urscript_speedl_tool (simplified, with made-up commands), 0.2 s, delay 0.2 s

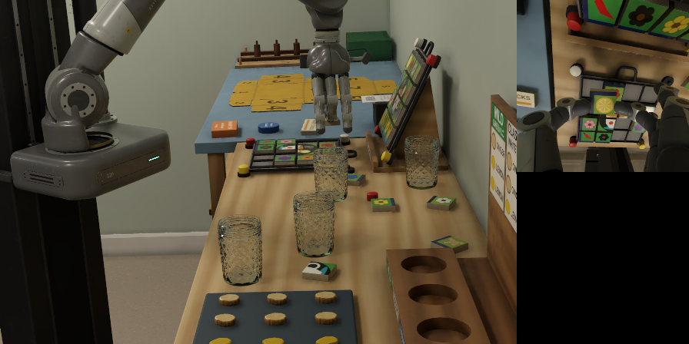R 139 483 1958, -2 100 -8, 4 -8 -100, 35, tips 0 -31 159, 30 95 176, 0 28 160, -30 95 176. Base. Camera 563, -2 30 96, 100 6 0

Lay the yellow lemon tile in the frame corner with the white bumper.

speedl(in_tool([-0.004, -0.011, 0.042, 0.00, 0.00, 0.00]), a=5)
rq_move(221)
set_thumb([0.000, 0.000, 0.000])
set_index([0.000, 0.000, 0.000])
set_middle([0.000, 0.000, 0.000])
set_ring([0.000, 0.000, 0.000])
set_base([0.000, 0.000, 0.00])
